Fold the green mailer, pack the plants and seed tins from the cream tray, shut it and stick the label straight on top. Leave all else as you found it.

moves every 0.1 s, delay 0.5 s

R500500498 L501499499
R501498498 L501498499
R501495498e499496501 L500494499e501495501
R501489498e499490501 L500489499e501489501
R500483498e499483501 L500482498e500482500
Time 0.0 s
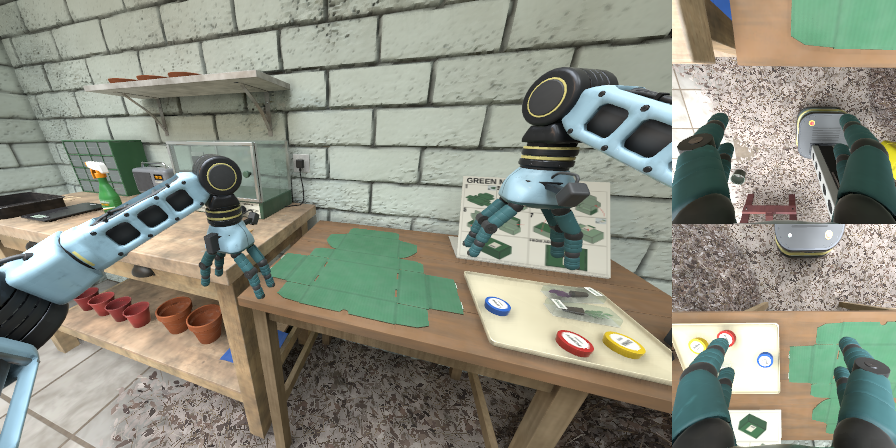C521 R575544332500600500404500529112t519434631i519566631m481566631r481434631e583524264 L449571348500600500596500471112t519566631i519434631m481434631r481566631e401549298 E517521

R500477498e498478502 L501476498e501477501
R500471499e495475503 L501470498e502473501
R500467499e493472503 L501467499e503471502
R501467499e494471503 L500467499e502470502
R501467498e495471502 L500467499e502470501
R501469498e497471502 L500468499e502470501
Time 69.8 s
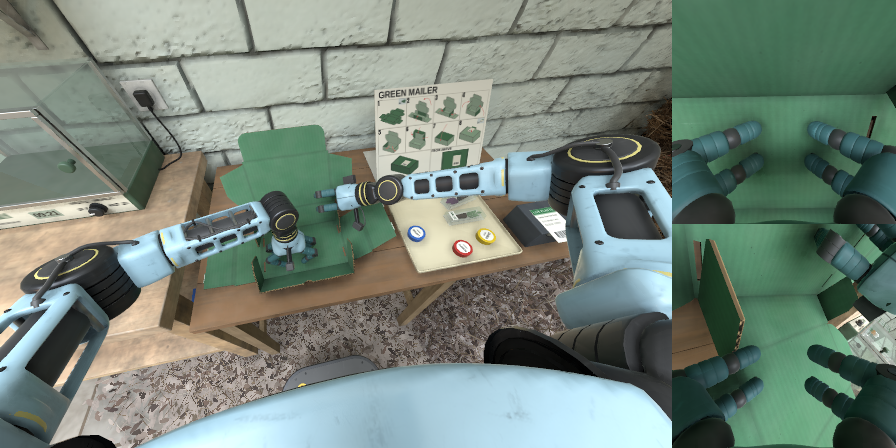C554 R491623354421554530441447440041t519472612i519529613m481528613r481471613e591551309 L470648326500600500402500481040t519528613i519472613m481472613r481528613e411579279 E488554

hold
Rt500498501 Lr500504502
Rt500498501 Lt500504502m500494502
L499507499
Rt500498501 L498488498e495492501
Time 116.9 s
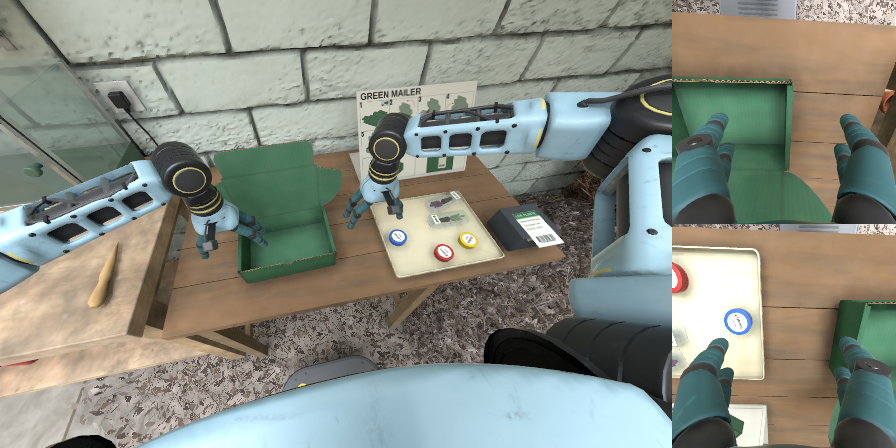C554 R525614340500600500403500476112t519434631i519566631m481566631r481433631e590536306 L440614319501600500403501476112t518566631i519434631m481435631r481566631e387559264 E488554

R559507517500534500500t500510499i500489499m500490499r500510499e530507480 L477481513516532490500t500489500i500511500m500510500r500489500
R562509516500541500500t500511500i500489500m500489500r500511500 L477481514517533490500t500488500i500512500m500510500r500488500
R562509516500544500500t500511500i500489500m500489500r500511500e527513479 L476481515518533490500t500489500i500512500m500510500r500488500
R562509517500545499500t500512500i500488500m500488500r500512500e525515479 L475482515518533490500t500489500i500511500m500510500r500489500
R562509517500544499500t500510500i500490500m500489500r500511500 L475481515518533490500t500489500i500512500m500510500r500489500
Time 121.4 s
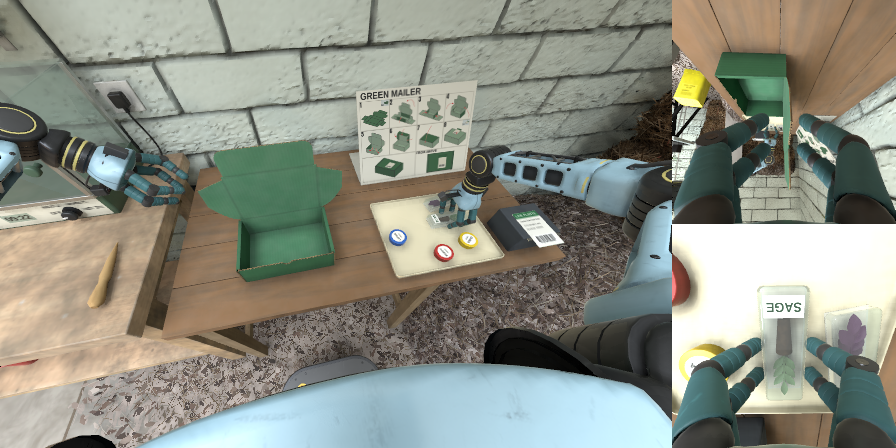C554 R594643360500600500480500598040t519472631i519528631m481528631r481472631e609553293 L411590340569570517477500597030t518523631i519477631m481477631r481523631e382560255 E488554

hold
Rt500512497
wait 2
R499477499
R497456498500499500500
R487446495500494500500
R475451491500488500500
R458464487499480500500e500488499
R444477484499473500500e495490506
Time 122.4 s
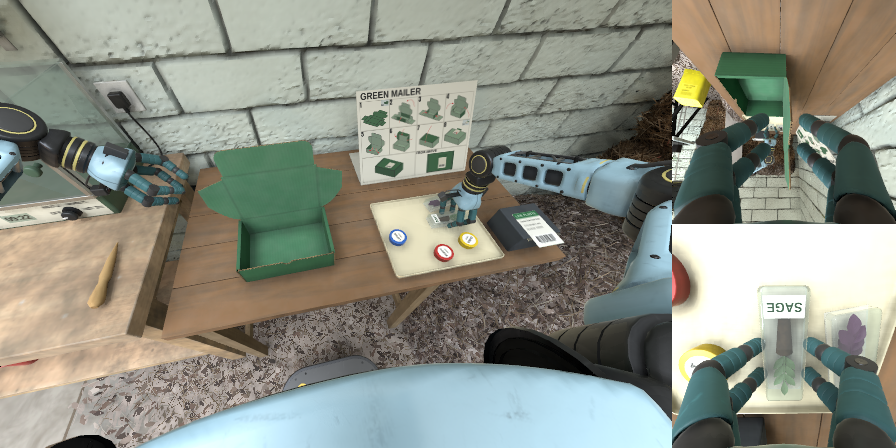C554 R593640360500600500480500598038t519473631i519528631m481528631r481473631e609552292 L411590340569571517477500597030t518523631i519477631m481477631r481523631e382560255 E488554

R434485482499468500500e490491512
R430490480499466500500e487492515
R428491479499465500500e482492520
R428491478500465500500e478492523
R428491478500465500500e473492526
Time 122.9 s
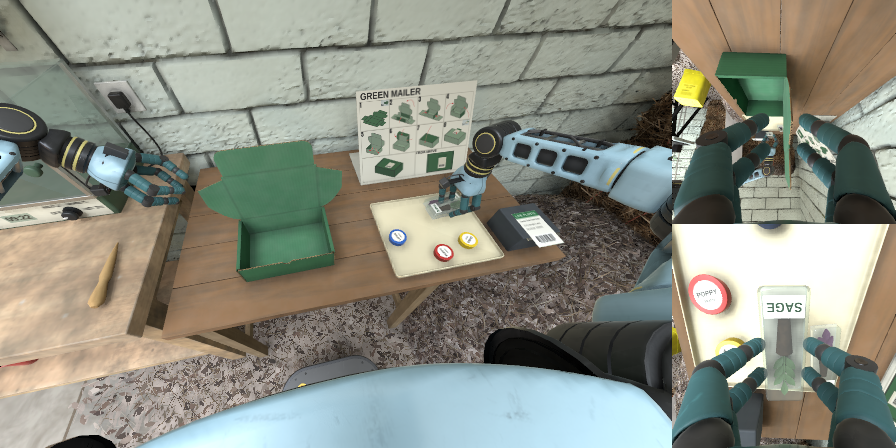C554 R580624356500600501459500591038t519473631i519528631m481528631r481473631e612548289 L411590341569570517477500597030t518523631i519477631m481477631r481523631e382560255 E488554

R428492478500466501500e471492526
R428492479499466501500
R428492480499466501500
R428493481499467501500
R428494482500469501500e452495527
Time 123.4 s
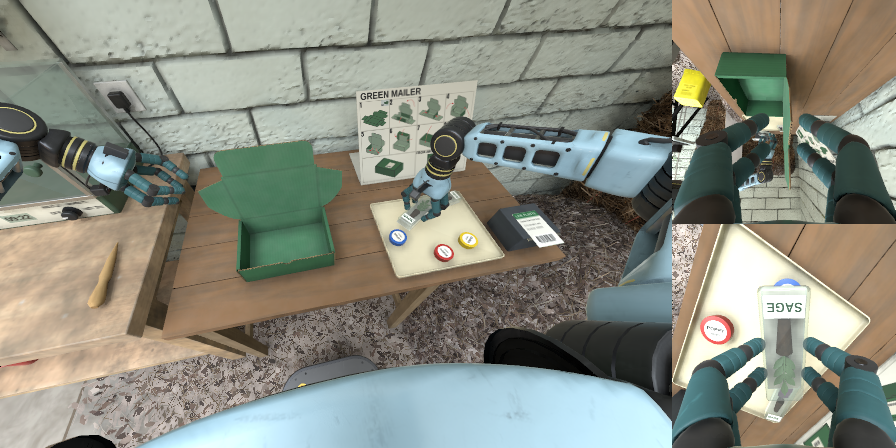C554 R554621349501600501425500566038t519473631i519528631m481528631r481473631e605544296 L411590340569571517477500597030t518523631i519477631m481477631r481523631e382560255 E488554

R427496484500475501500e446496526
R427497487500481501500e441499524
R427499489500485501500e437502521
R426499491500487501500e436504516
R426500491500487501500e435506511
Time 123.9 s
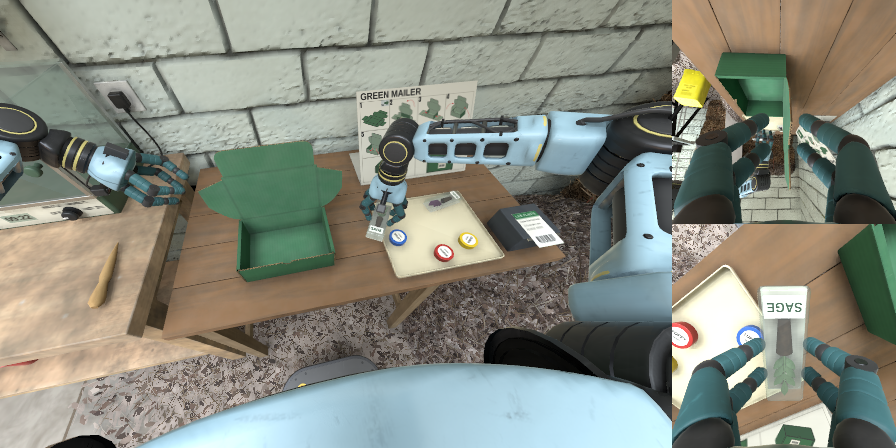C554 R522618341501600500402501521038t519473631i519528631m481528631r481473631e590542307 L411590340569571517477500597030t518523631i519477631m481477631r481523631e382560255 E488554

R426500491500488501500e433509506
R426500492501488501500e430511501
R426501492501488501500e429513495
R426500492501488501500e428513488
R428502492501488501500e428515481
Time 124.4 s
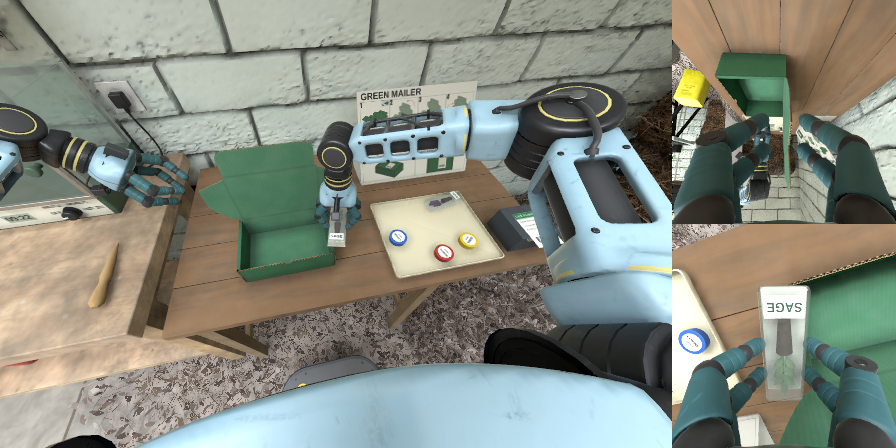C554 R496618338501600499400501502038t519473631i519528631m481528631r481473631e566542315 L411590340569570517477500597030t518523631i519477631m481477631r481523631e382560255 E488554

R437508493501489502500
R449517494501491502500
R468530496
R484542498
R496550500
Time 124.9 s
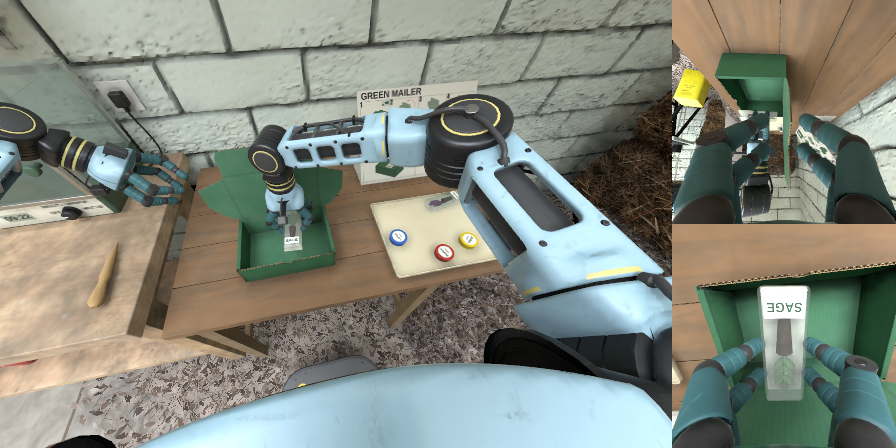C554 R464618335501600499401501483038t519473631i519528631m481528631r481473631e538546313 L411590340569570517477500597030t518523631i519477631m481477631r481523631e382560255 E488554

R501552500
R502544500
R502532500t500509498i500484496m500485496r500515496
R502519500t500503499i500495499m500495499r500505499
R502509500501500500500t500499500i500501500m500501500r500499500
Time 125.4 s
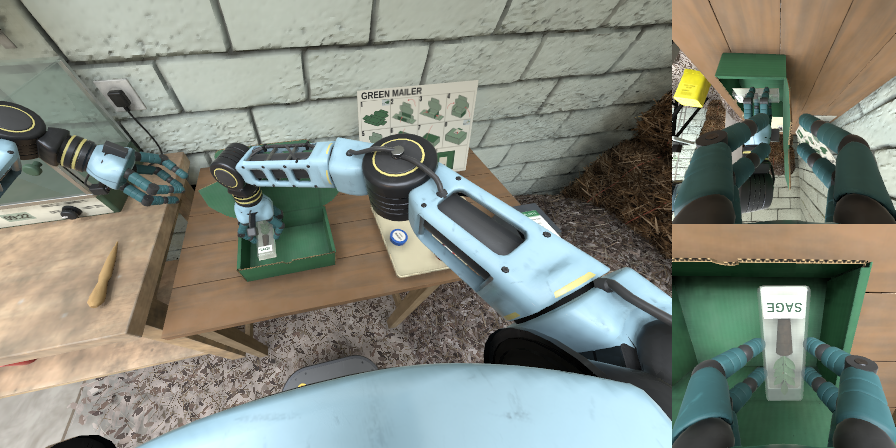C554 R453630334500600499403500477038t519473631i519528631m481528631r481473631e522556306 L411590340569570517477500597030t518523631i519477631m481477631r481523631e382560255 E488554

Rt500497500i500503500m500503500r500497500
Rt500495500i500505500m500505500r500495500
Rt500494500i500506500m500506500r500493500
Rr500495500
Ri500502500m500502500
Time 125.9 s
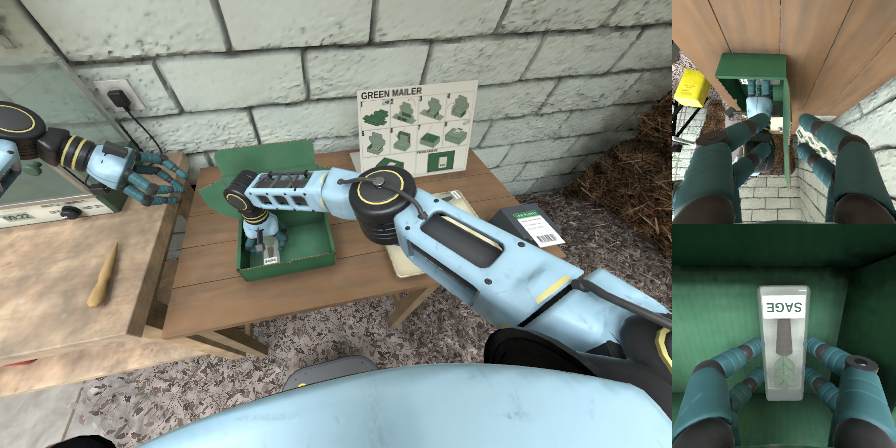C554 R452642334500600500403500477040t519472631i519529631m481529631r481472631e519564303 L411590340569570517477500597030t518523631i519477631m481477631r481523631e382560255 E488554

hold
hold
hold
hold
R503499499
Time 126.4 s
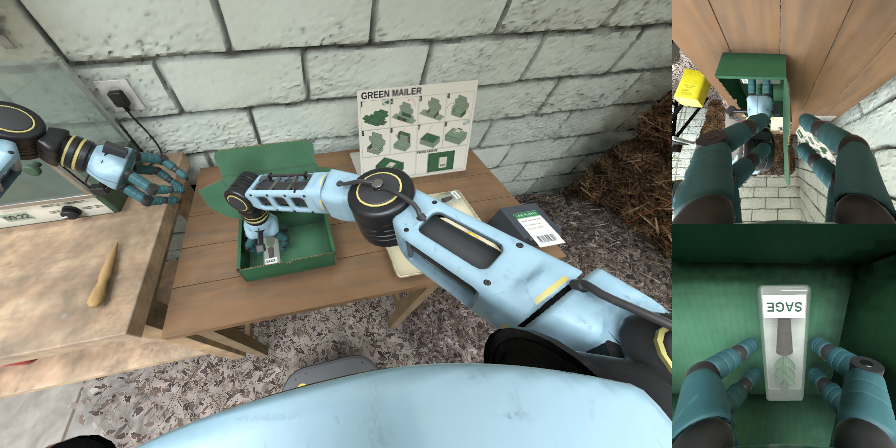C554 R453643334500600500403500477053t519466631i519535631m481535631r481466631e519564303 L411590340569570517477500597030t518523631i519477631m481477631r481523631e382560255 E488554

R504499499
hold
R503499498
Re497497498
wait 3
R501477499
R502455499
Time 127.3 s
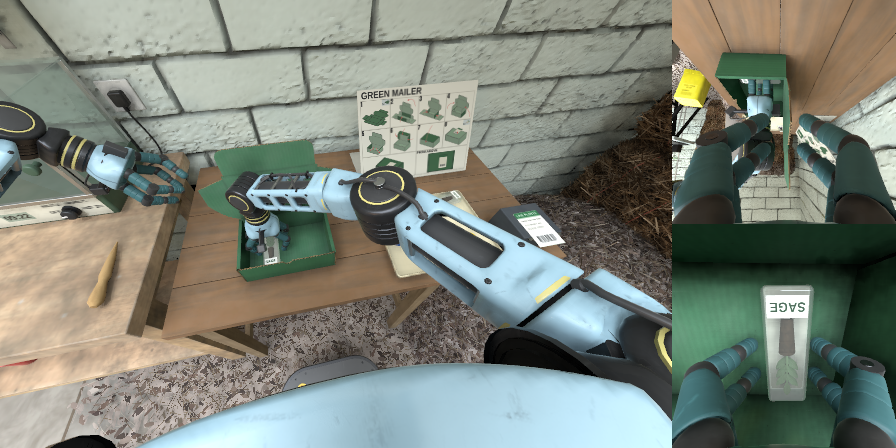C554 R453643334500600500403500477053t519466631i519535631m481535631r481466631e520564304 L411590340569570517477500597030t518523631i519477631m481477631r481523631e382560255 E488554

R503438499
R508436499t500498500i500502500m500502500r500498500
R524449500e530467517 Le501500501
R542466502e544473521
R559482504e557479522
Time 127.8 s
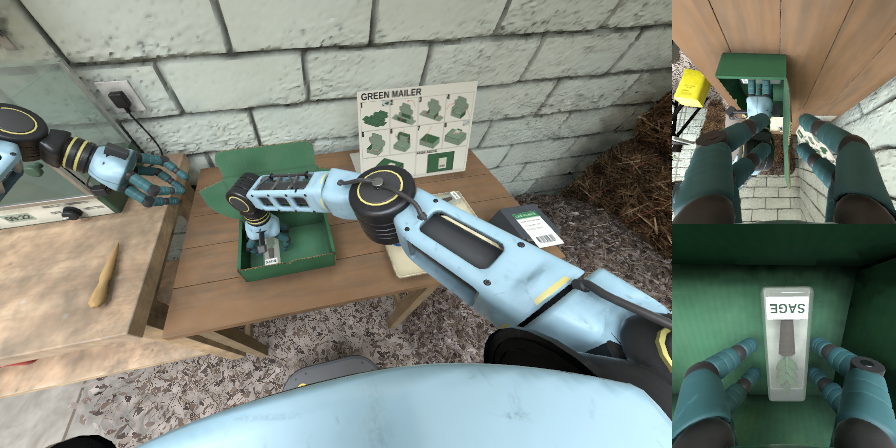C554 R453641334500600500403500477053t519466631i519535631m481535631r481466631e521560305 L411590340569570517477500597030t518523631i519477631m481477631r481523631e382560255 E488554

R568491504e566483518
R572496504e567487513
R573497504e565490508
R573497504e566491502
R573497504e565493497
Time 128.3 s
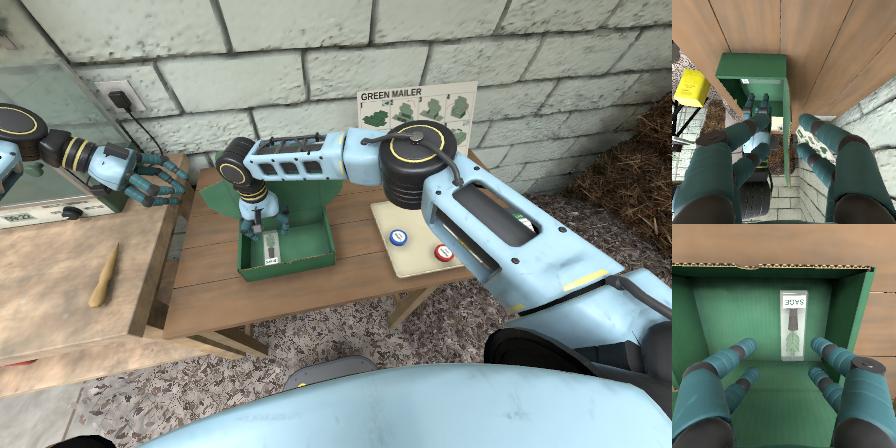C554 R461621335500600501403500477056t519464631i519536631m481536631r481464631e536548313 L411591340569570517477500597030t518523631i519477631m481477631r481523631e383560255 E488554

R574498504e564494492
R573498505499501499500t500501500i500498500m500498500r500502500
R572499508499505499500t500505500i500493499m500493499r500507499
R571500513499510499500t500501500i500499500m500499500r500501500
R569502519499518499500
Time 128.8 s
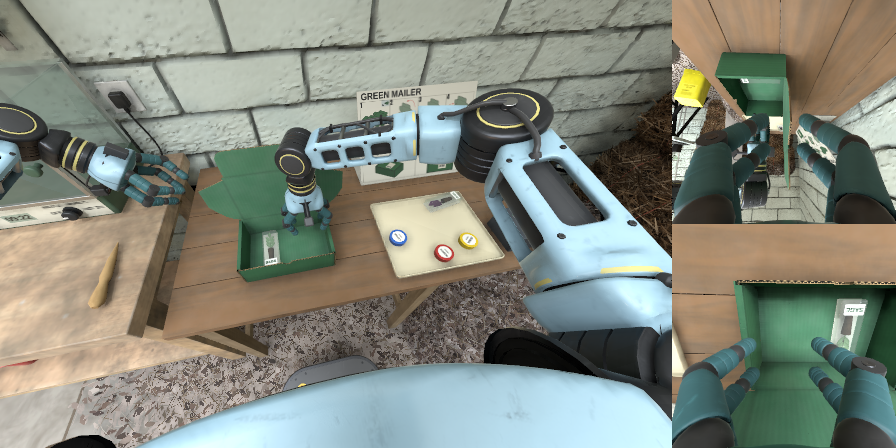C554 R488619337499600501403500477056t519464631i519536631m481536631r481464631e563543316 L411590340569570517477500597030t518523631i519477631m481477631r481523631e382560255 E488554

R567504524499526499500e540503481
R566505529499531499500e532503483
R565505531500533499500e527503484
R565505532500534499500e523503485
R564505532500535500500
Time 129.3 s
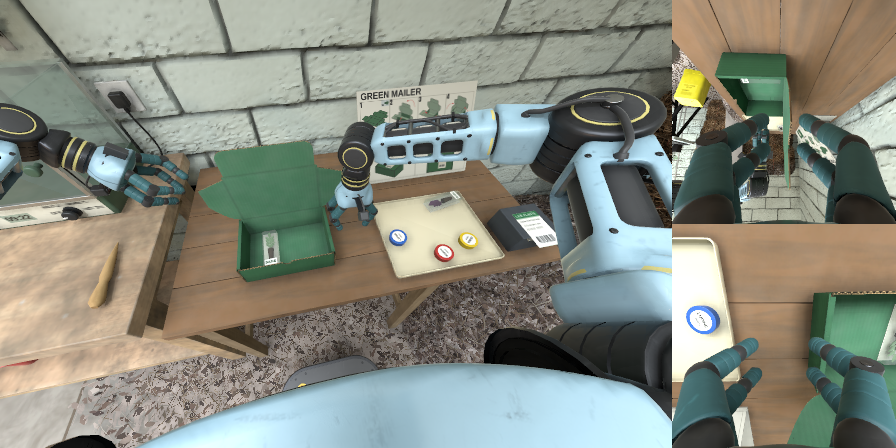C554 R518618341499600500401499486052t519466631i519533631m481533631r481467631e586542310 L411590340569570517477500597030t518523631i519477631m481477631r481523631e382560255 E488554

R564505532500535500500
R564505532500535499500
R564505532500534499500
R563505532501534499500
R563505532501534499500e499505501
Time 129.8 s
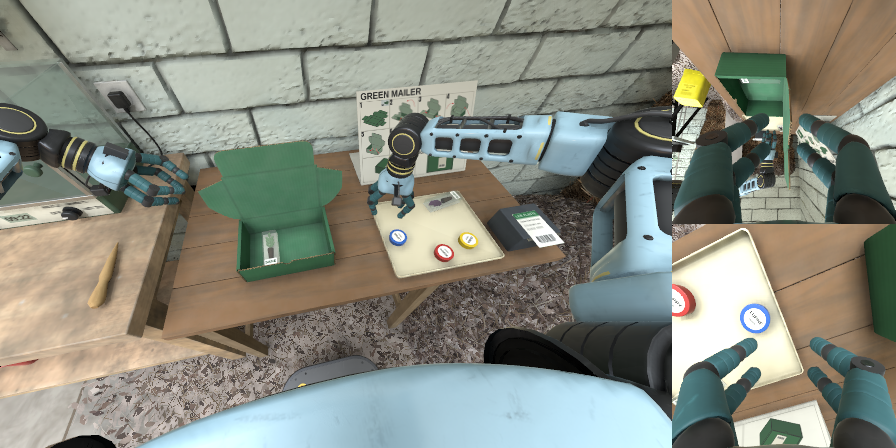C554 R542620353500600500403500525054t519465631i519535631m481535631r481465631e598543303 L411590340569570517477500597030t518523631i519477631m481477631r481523631e382560255 E488554

R563505532501535499500e494505505
R563504532501535499500e489507509
R560504531501533499500e484511512
R544503522501524499500e485509511
hold
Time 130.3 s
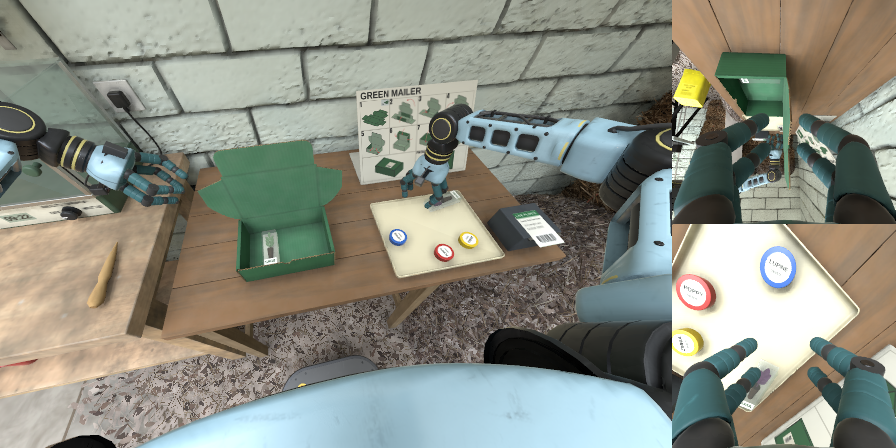C554 R567622366499600499426500567054t519465631i519535631m481535631r481465631e601546300 L411590340569570517477500597030t518523631i519477631m481477631r481523631e382559255 E488554

R509500504
hold
hold
hold
R500517498
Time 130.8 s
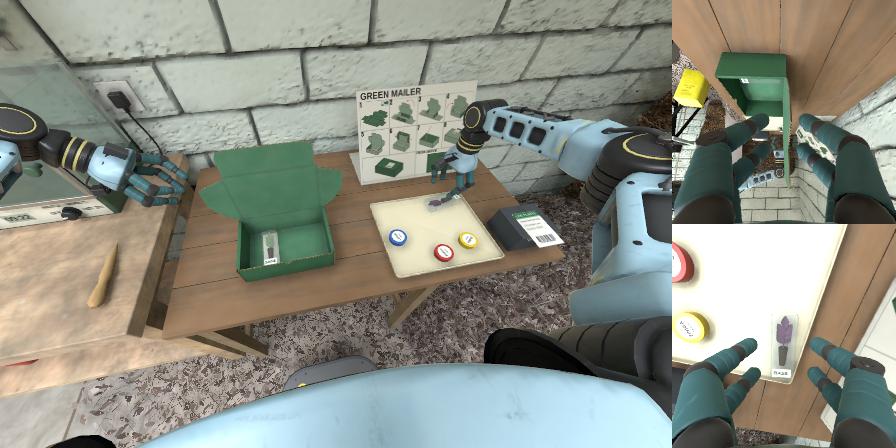C554 R590624378499600499462501592054t519465631i519535631m481535631r481465631e597550303 L411590340569571517477500597030t518523631i519477631m481477631r481523631e381560255 E488554

R500533497
R500542497
R499540498
R500532498
R500524498
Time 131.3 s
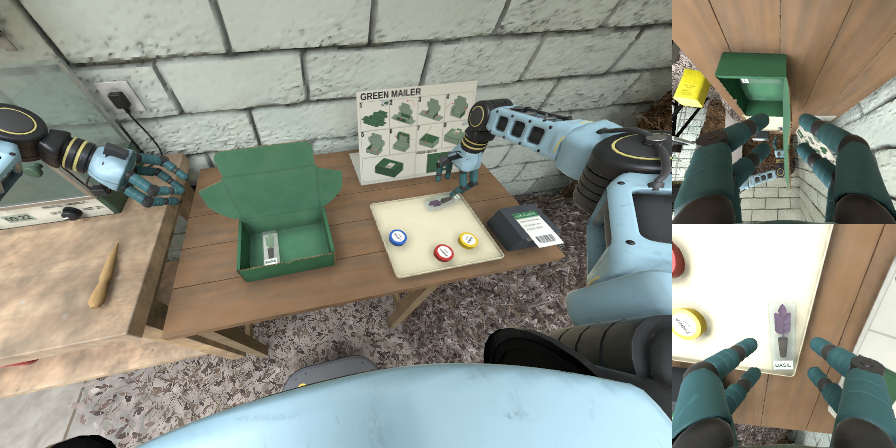C554 R590624378500600500463500593054t519465631i519535631m481535631r481465631e597550304 L411590340569570517477500597030t518523631i519477631m481477631r481523631e382560255 E488554

R500514498
hold
hold
Rt500505500i500495500m500495500r500505500
R500500499
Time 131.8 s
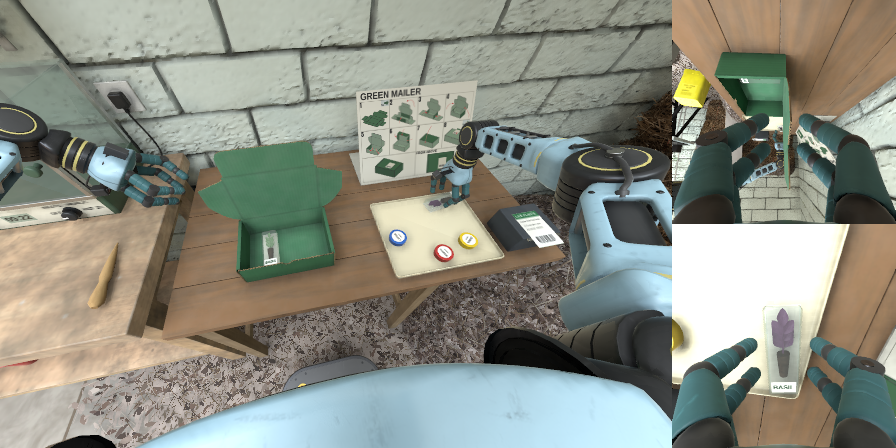C554 R590639378500600499463500593054t519465631i519535631m481535631r481465631e593558306 L411590340569571517477500597030t518523631i519477631m481477631r481523631e382560255 E488554

hold
Rt500505500i500495500m500495500r500505500
Ri500495500m500495500r500505500
Rt500504500i500495500m500500501
Rt500501500i500496499m500496499
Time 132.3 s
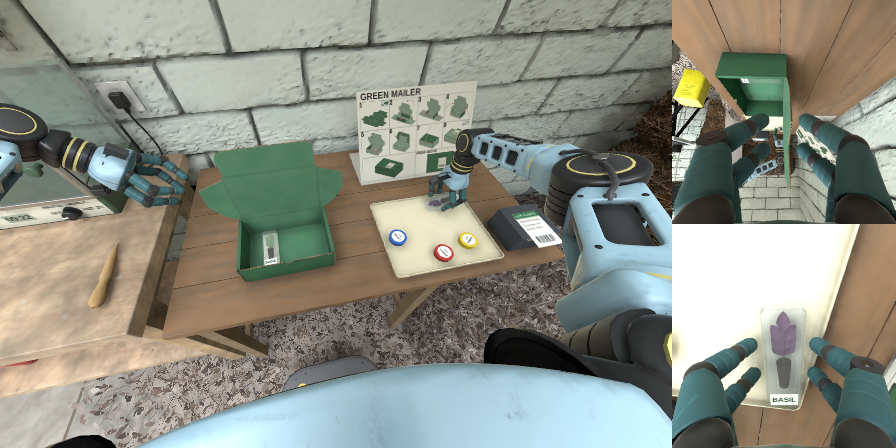C554 R590642378500600500463500593050t519467631i519533631m481534631r481467631e593559306 L411590340569570517477500597030t518523631i519477631m481477631r481523631e382560255 E488554

Rt500506499i500488497m500488498r500510498
Rt500511497i500481494m500479495r500518495
Rt500513497i500479494m500478495r500520494
hold
Rt500511497m500482495
hold
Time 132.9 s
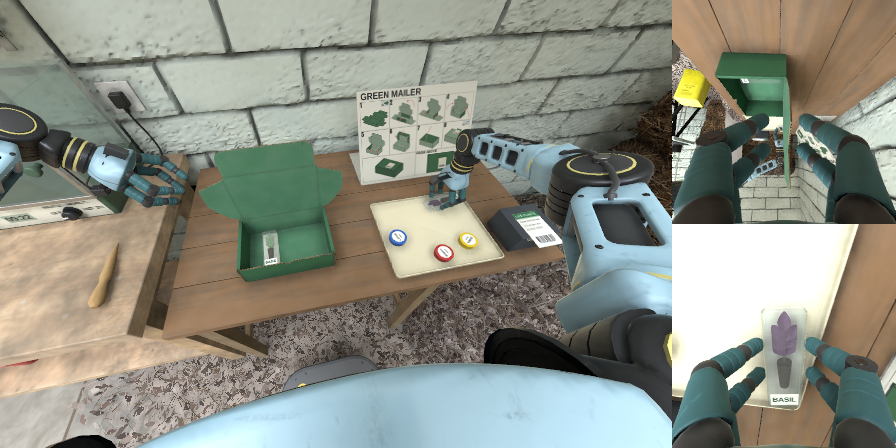C554 R590642378500600500463500593041t519472631i519528631m481532631r481472631e593559306 L411590340569570517477500597030t518523631i519477631m481477631r481523631e382560255 E488554

hold
R500478498
R497458497500499500500e511477496
R487448493500494500500
R475454486500489500500
R460467478500482500500
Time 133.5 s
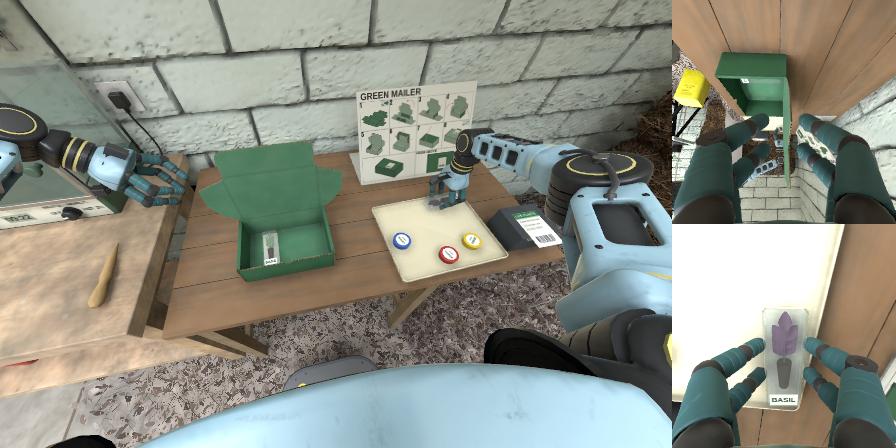C554 R590642378500600500463500593038t519474630i519528631m481529631r481473631e593559306 L411590340569570517477500597030t518523631i519477631m481477631r481523631e382560255 E488554

R448479472499477500500
R440486468499473500500e506488494
R436489467499472501500e501489498
R435491466499471501500i500478493m500484496e496490502
R435491465499471501500
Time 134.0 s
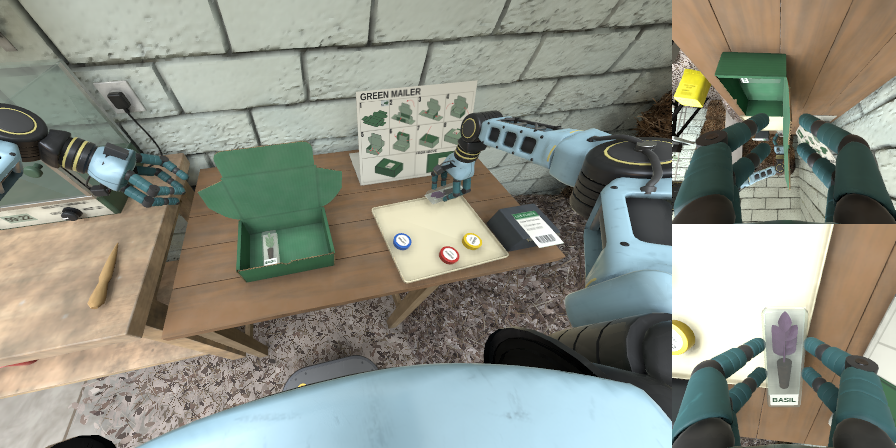C554 R584626375500600501454500589038t519474630i519528631m481528630r481473631e599549302 L411590340569570517477500597030t518523631i519477631m481477631r481523631e382560255 E488554

R435492465499471500500
R435492465499471500500i500479494
R435492466499471501500
R435492466499471501500e477494515
R435493467500471501500e472494517
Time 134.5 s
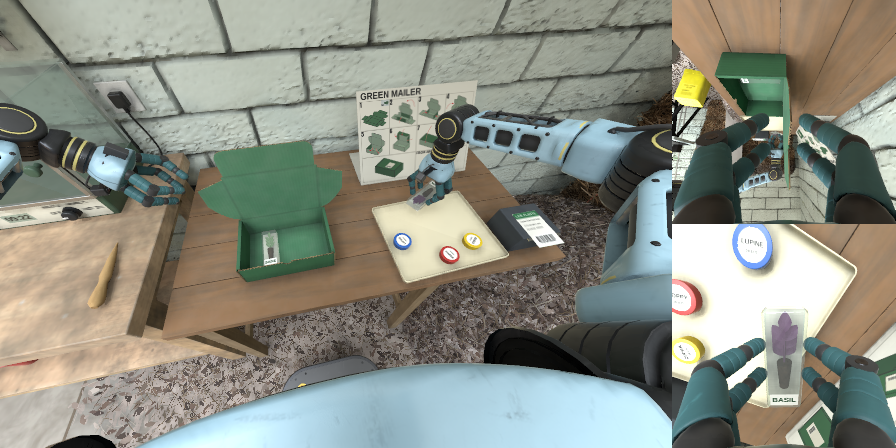C554 R559622363501600501424500566038t519474630i519528631m481528630r481473631e600545301 L411590340569570517477500597030t518523631i519477631m481477631r481523631e382560255 E488554

R434493469500472501500e465493519
R433495472500475501500e459495520
R432496476499479501500e453496520
R432498479499483500500
R431500482500485500500
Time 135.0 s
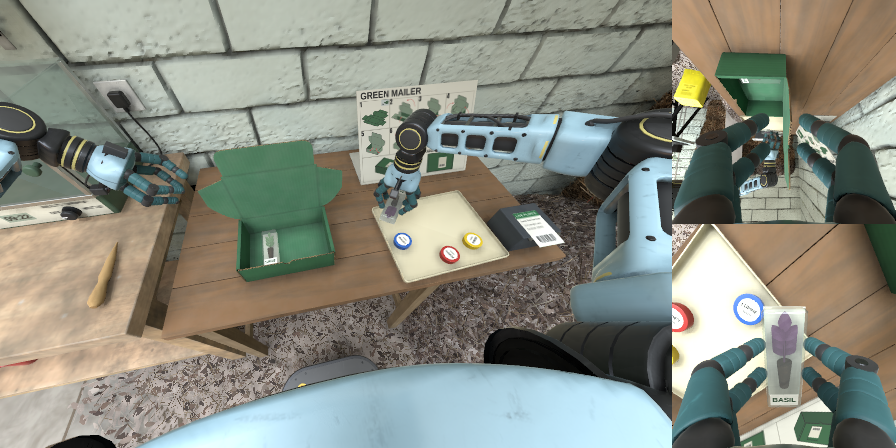C554 R536619351501600500406501535038t519473630i519528631m481528630r481473631e593542306 L411590340569570517477500597030t518523631i519477631m481477631r481523631e382559255 E488554

R430500483500485501500
R430501484500486501500
R429500484500486501500e437507505
R431502485500486501500e435509501
R439507487501487501500e441510497
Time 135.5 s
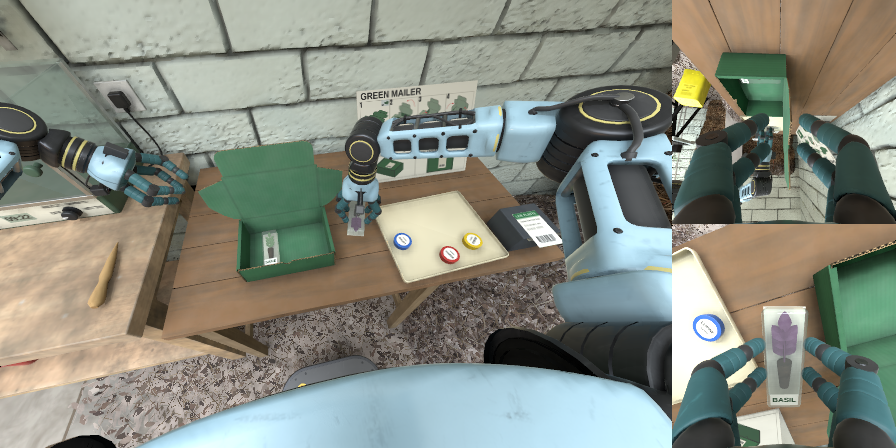C554 R509618341501600500400501504038t519473630i519528631m481528630r481473631e575541314 L411590340569570517477500597030t518523631i519477631m481477631r481523631e382560255 E488554

R450516489501490501500
R468529493501494502500
R484540496
R495548499
R500550500
